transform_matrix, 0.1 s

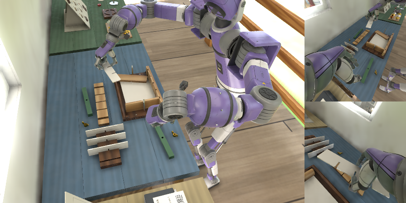R 574 -189 176, -3 15 -99, 98 17 0, 22, tips 16 21 107, 17 72 108, 6 44 65, -10 42 58. L 474 304 253, -47 -15 -87, -69 68 26, 26, tips 15 -26 124, 23 -67 125, 6 -67 126, -10 -41 66. Base. Camera 749 875 946, -26 -68 -69, -93 37 0
right matrix: -0.170 0.985 -0.030 0.574 0.974 0.173 0.150 -0.189 0.153 -0.004 -0.988 0.176; gripper: 0.022; thumb: 0.016 0.021 0.107; index: 0.017 0.072 0.108; middle: 0.006 0.044 0.065; ring: -0.010 0.042 0.058
left matrix: -0.549 -0.690 -0.472 0.474 -0.720 0.677 -0.152 0.304 0.425 0.256 -0.868 0.253; gripper: 0.026; thumb: 0.015 -0.026 0.124; index: 0.023 -0.067 0.125; middle: 0.006 -0.067 0.126; ring: -0.010 -0.041 0.066
base: 0.000 0.000 0.000

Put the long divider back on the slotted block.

right matrix: -0.170 0.985 -0.030 0.574 0.973 0.173 0.151 -0.189 0.154 -0.004 -0.988 0.176; gripper: 0.008; thumb: 0.016 0.025 0.105; index: 0.017 0.068 0.106
left matrix: -0.640 -0.564 -0.522 0.476 -0.647 0.762 -0.030 0.282 0.414 0.319 -0.852 0.253
